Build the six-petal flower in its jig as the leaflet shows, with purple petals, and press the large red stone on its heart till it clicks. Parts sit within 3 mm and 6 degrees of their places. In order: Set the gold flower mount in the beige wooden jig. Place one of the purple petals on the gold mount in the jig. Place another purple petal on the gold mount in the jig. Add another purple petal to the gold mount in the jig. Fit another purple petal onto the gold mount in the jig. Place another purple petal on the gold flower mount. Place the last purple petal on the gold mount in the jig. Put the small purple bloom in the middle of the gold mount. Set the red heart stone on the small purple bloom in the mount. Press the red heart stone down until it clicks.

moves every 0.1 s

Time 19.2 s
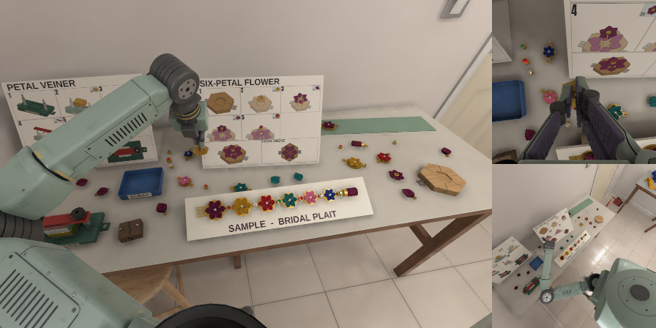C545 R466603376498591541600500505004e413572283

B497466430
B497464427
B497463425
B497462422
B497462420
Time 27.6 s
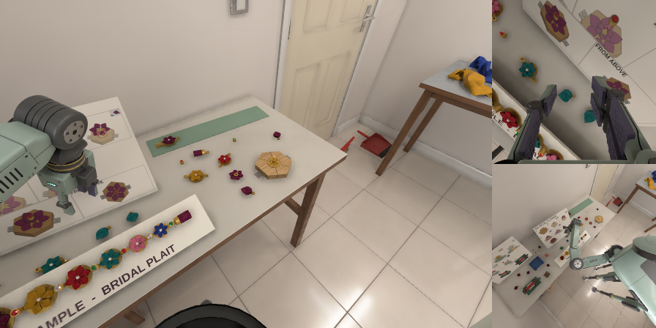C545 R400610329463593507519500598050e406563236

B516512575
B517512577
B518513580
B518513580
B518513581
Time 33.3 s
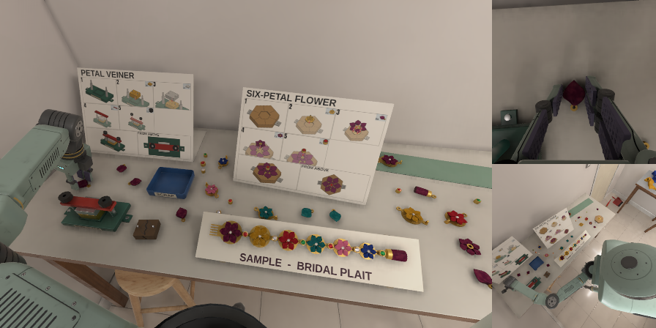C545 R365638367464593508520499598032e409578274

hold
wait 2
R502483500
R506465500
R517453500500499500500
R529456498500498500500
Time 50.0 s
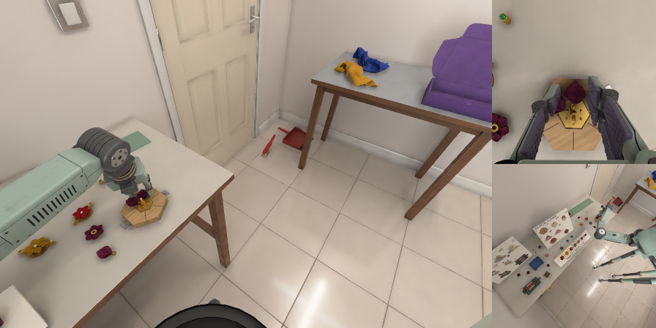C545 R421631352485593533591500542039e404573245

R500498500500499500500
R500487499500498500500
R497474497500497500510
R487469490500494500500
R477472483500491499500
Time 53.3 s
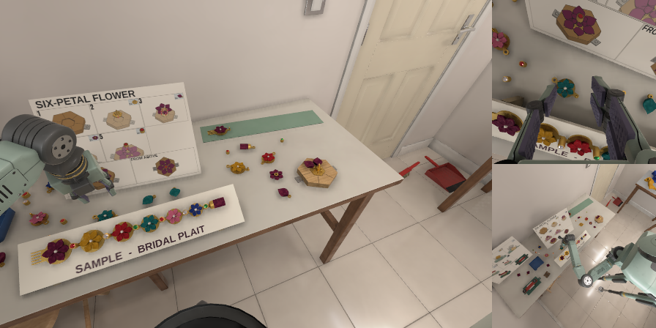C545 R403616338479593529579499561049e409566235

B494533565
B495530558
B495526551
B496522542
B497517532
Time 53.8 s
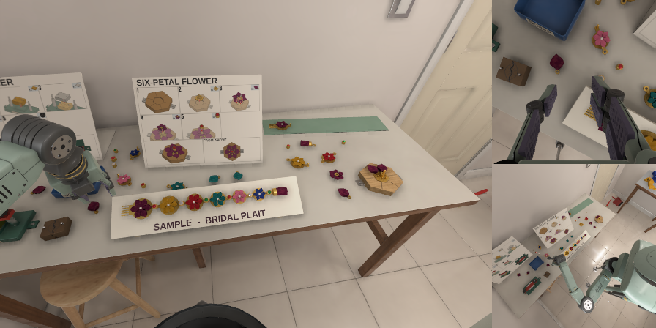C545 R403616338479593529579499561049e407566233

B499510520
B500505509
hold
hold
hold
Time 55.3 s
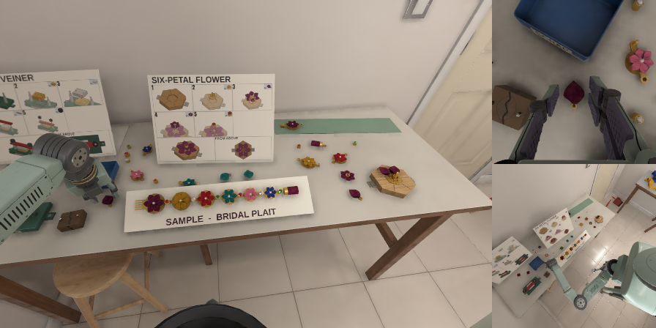C545 R394636351479593529579500561043e404575243

R500511499
R500505499
R500502500
hold
R500501500500500500487
hold
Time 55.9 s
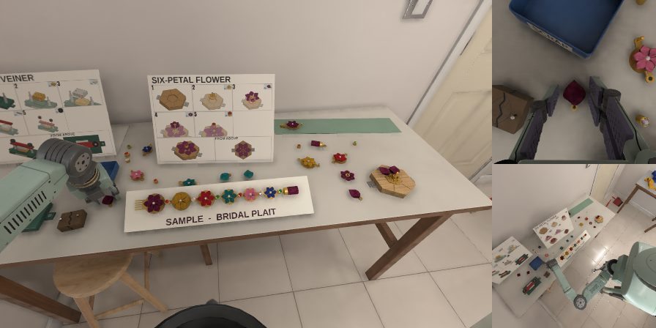C545 R394638351478593529579500561043e404577243

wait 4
R499501500500500500497
hold
hold
R500501500
hold
hold
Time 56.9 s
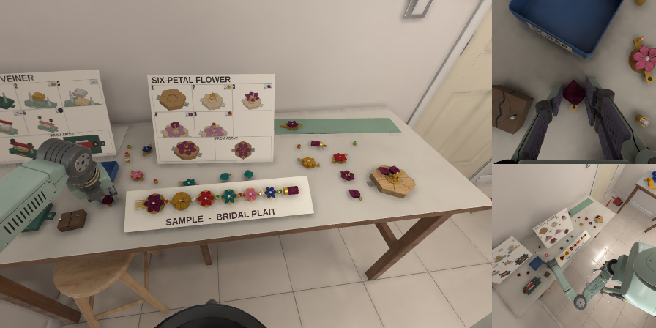C545 R394638351479593529579499561032e404577243

R503483500500503500500
R508466501500506500500
R520458502500510501500
R534462503499512500500
R546471504499514500500
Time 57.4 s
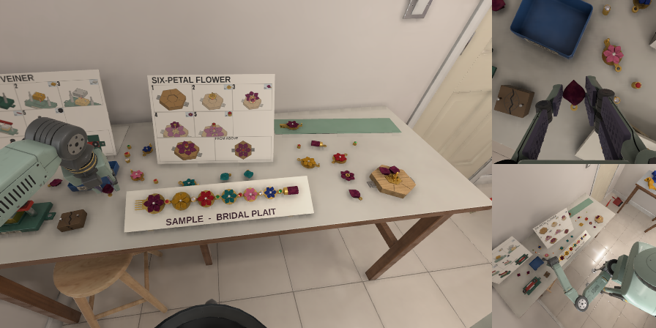C545 R402623351482593531587500550032e405569242

R553480504500514500500
R555489504500514500500
R555494504500513499500
R557497505500514499500
R555499505500513500500
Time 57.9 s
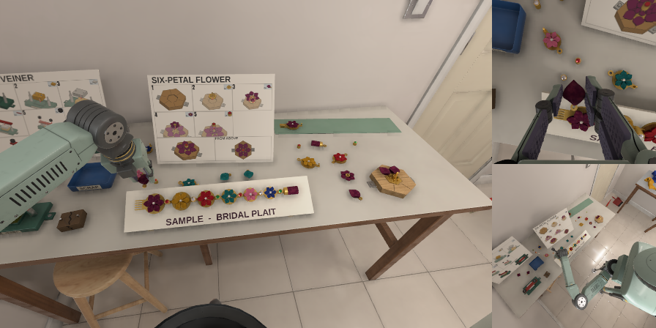C545 R431616353490593535596500527032e405565248

R558500505500514500500
R557501504500514499500
R555501504500514499500e504502528
R557500505500514499500e506501533
R558500505500514499500e508499535
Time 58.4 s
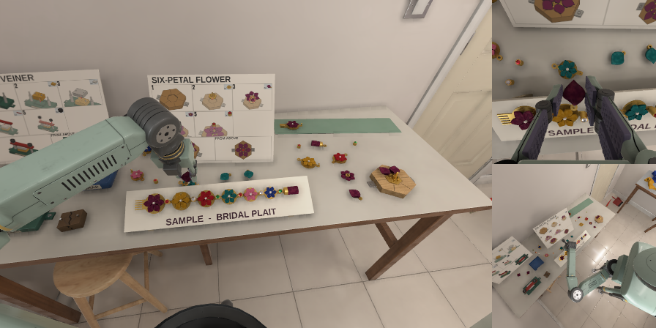C545 R461616356499593536600500502032e407564262

R557500504500514500500e510499537
R557500504500514500500e512498538
R556500505500513499500
R555500504500513499500
R556500504500514499500
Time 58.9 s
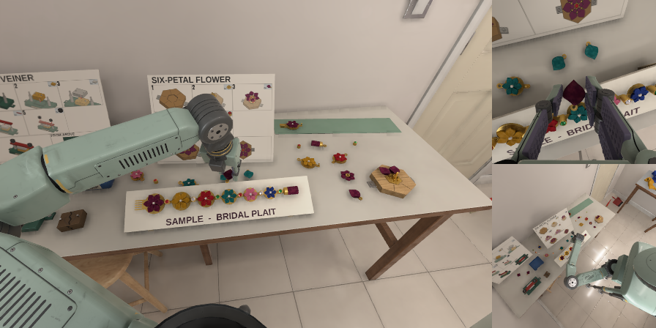C545 R488616358507593535598500480032e414563282

R558500504500514500500
R557500505500514500500
R556500504500513499500
R557500504500514499500
R556500504500514500500
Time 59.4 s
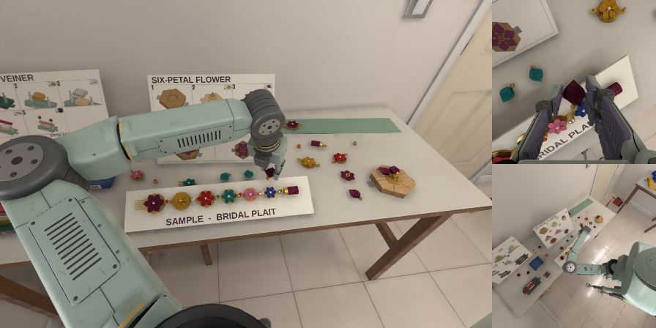C545 R519616361516593532590500456032e429561304

R556499504500514500500
R555499504500513499500
R557500504501514499500
R557500505501514499500
R556500505500513499500
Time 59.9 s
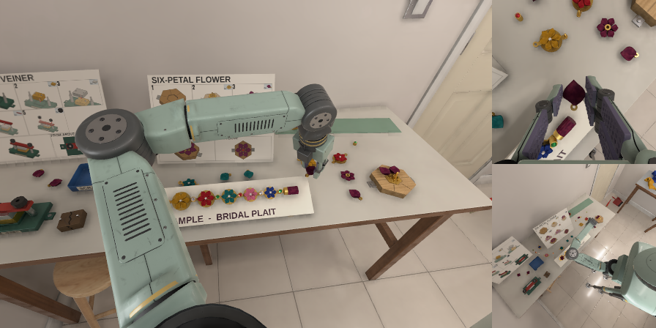C545 R552616363524593526574500432032e450562321

R556500504500513500500
R557500504501514500500
R556500504501514499500
R555500504500513499500
R556500505500513499500
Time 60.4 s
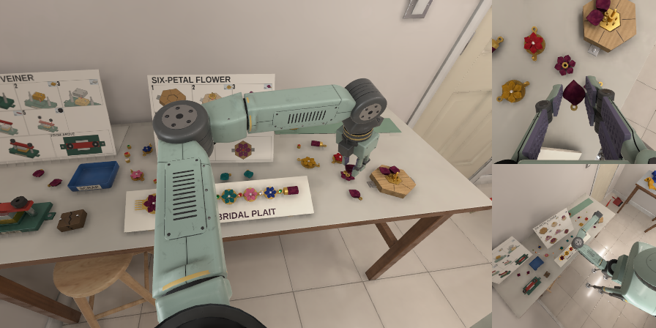C545 R579616365530594520557499418032e476564332

R556500505501514499500
R555500505501514499500
R556499504500513500500
R555500505500513500500
R555501505501513499500
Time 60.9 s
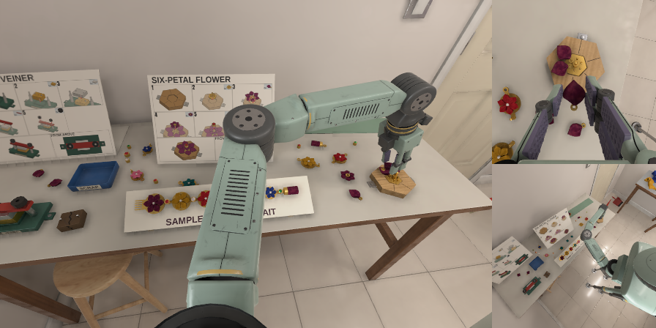C545 R612616368533594510532499405032e506567333

R555505505501513499500
R551509504501513499500
R535516503501510499500
R519518503501507499500
R506513503
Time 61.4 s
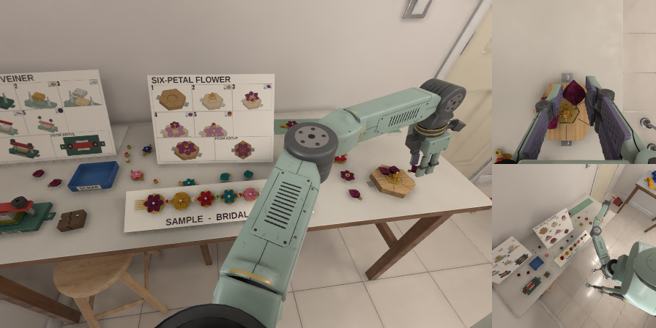C545 R633622369536593503512499401032e531573327

hold
hold
hold
hold
R500500501
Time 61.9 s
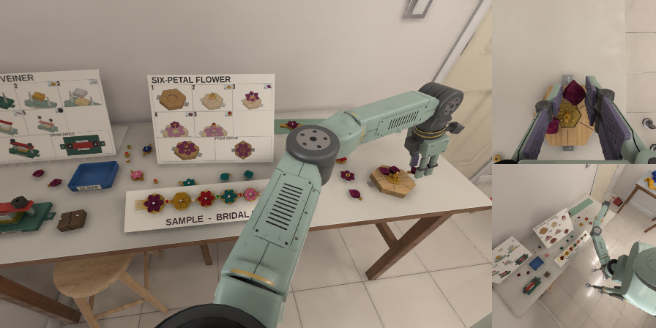C545 R634623369536593503512499401032e531574327

R500499501
hold
hold
hold
R494500505500499500500
R488502509
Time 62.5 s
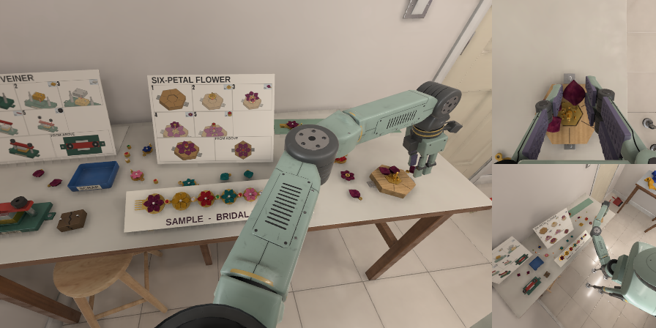C545 R632623371536593504513499401032e531574327

R490512508500499500500
R497521502
R500517500
R500506500
hold
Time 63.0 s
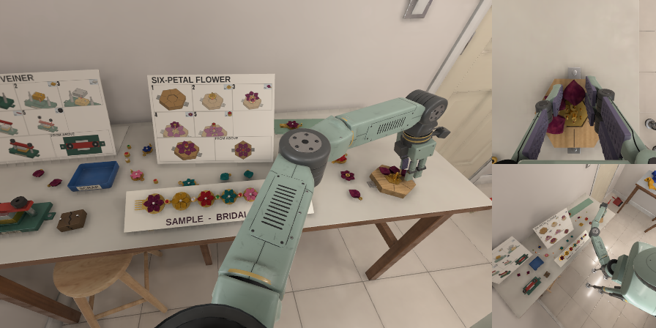C545 R631629372536593504513499401032e528577328

hold
R500501500
R500502499
R500503499
R500503500
R500503500
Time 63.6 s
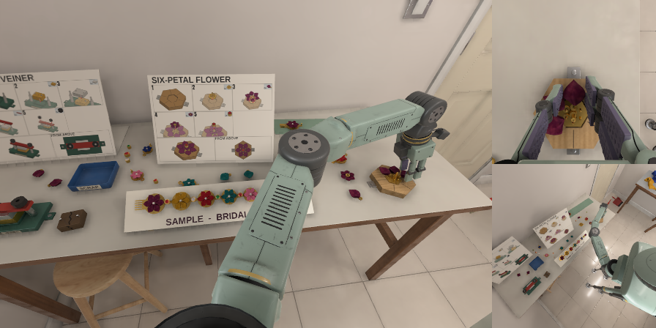C545 R631630372536593504513499401032e528577328

R500503500
hold
hold
hold
R500500500500500500507
hold
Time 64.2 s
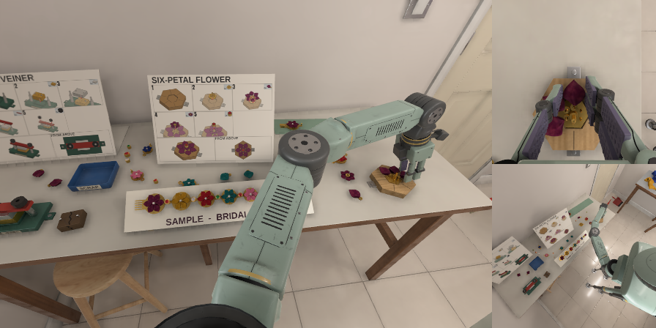C545 R631631372536593504513499401032e528578328

hold
hold
R499490500
R497474500500501500500
R488462501500502500510
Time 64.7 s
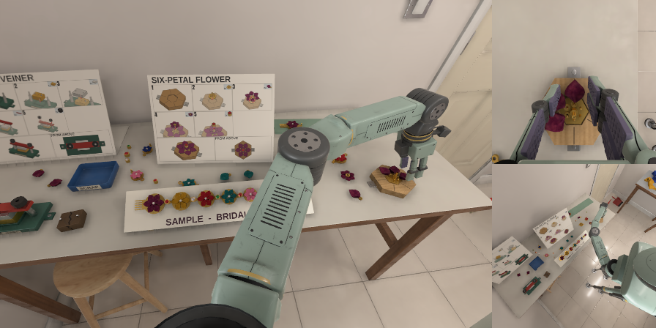C545 R630628372536593504513499401039e528575328

R475461503500503500500
R462468506500503500500
R453477507500503500500
R447486507500504501500
R445492507499504501500e450501507
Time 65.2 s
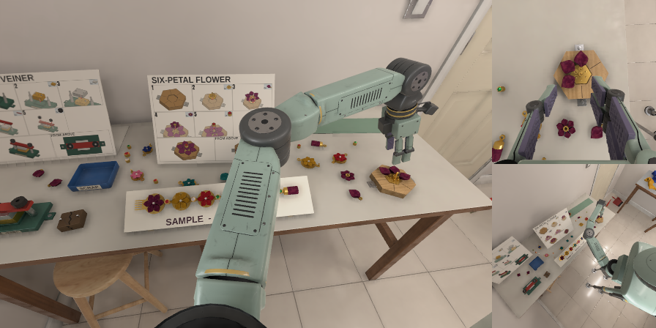C545 R609611375536593503507500400049e507568333

R446497507499504500500e452506505
R446500508499504500500
R444500508500504500500
R444500507500503501500
R445501507499503501500
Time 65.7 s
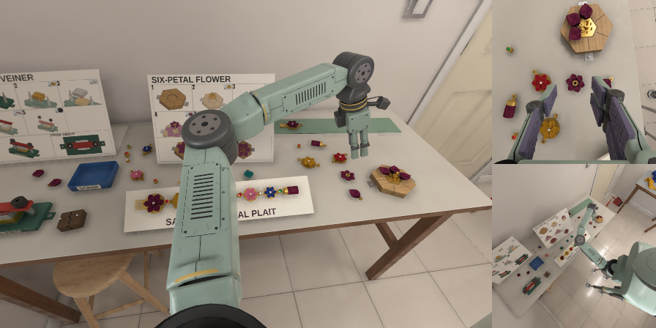C545 R580610378536593501501500400049e482570333

R446501507499504500500
R446501507500504500500
R446500507500504501500
R445499507500504501500
R445500507499503500500
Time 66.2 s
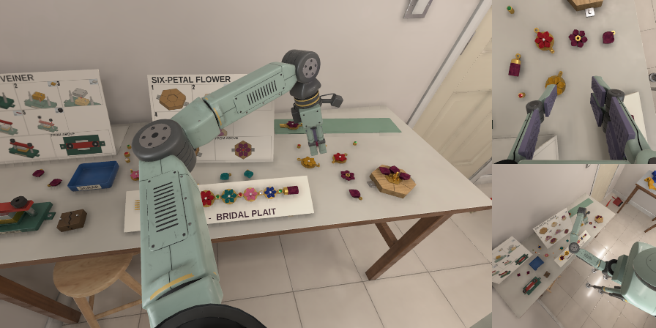C545 R555610382536593498494500400049e461572328

R445500508499503500500
R447500507500504500500
R451500507500503501500
R459500506500502501500
R472500504500502501500
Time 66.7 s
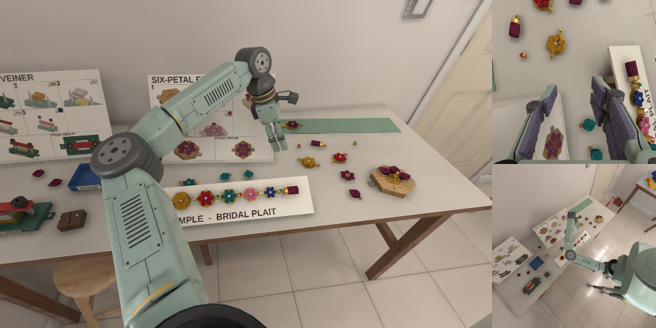C545 R525610386536593496488500401049e446574321

R487501501
hold
R501500500
hold
hold
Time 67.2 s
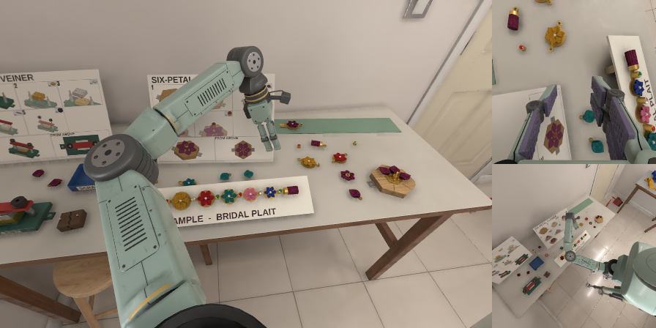C545 R522610386535593496487500401049e445574320

hold
B502502503
B505507508
B508514514
B511520520
B514525526
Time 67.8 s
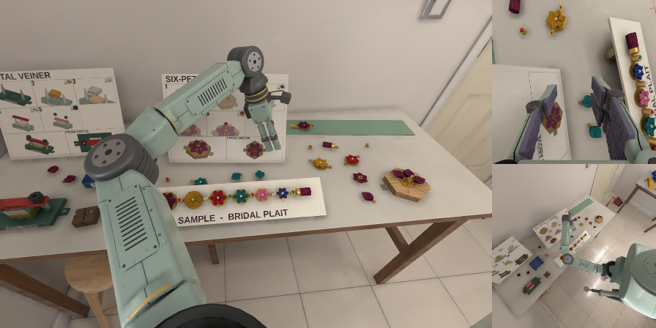C545 R522610386535594496487500401049e445574320

B516529531
B518533534
B520536538
B522540542
B523542544
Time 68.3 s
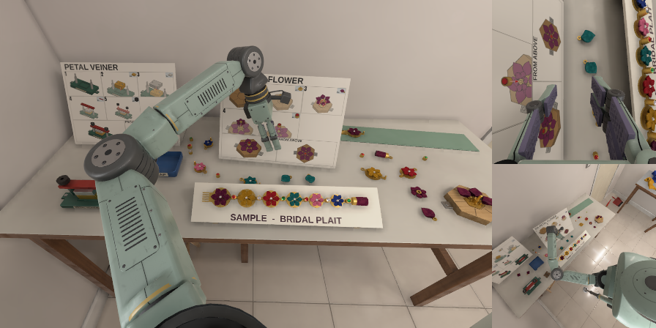C545 R522610386535593496487500401049e445574320

B524544545
B524544546
R500500500 B524544546
B523543544
B523541543
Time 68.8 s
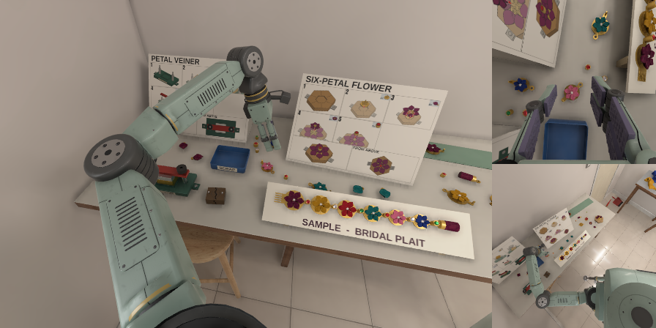C545 R522610386535593496487500401049e441574319

B522539541
B520536538
R501500500500500500500 B518533534
B515528529
R501500500 B513523524
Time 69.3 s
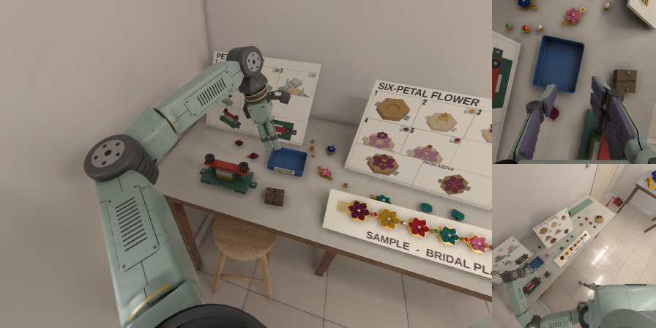C545 R522610386536593496487500401049e445574320

B510517519
B507512513
B504507508
hold
hold
